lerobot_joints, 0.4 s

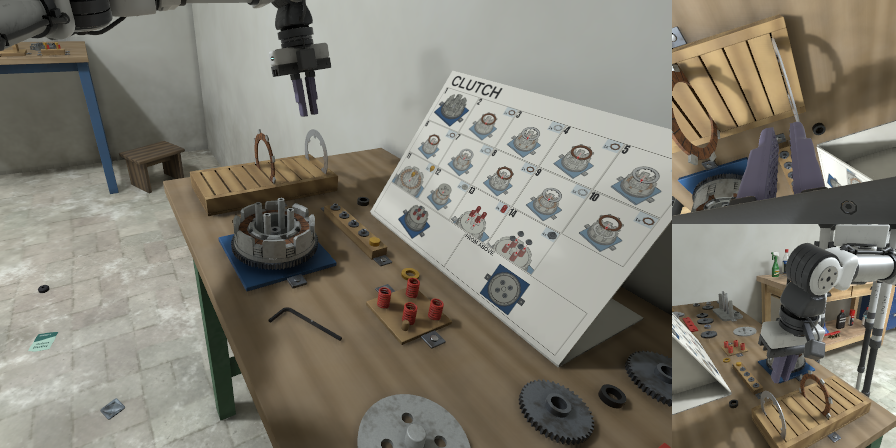R joints -22 100 94 61 -114 -87 -83, 864 -149 163, -9 -24 -97, 71 -70 11, 12. Torso joints 622. Base. Camera 71 -459 392, 83 25 -51, 31 -95 5
{"j1.pos": -22.3, "j2.pos": 99.9, "j3.pos": 93.6, "j4.pos": 61.2, "j5.pos": -114.4, "j6.pos": -87.1, "j7.pos": -83.0, "grip.pos": 11, "t1.pos": 622.0, "forward.pos": 0.0, "left.pos": 0.0, "turn_left.pos": 0.0}

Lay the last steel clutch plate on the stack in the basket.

{"j1.pos": -13.9, "j2.pos": 97.3, "j3.pos": 97.5, "j4.pos": 48.2, "j5.pos": -111.8, "j6.pos": -90.9, "j7.pos": -81.3, "grip.pos": 11, "t1.pos": 621.6, "forward.pos": 0.0, "left.pos": 0.0, "turn_left.pos": 0.0}
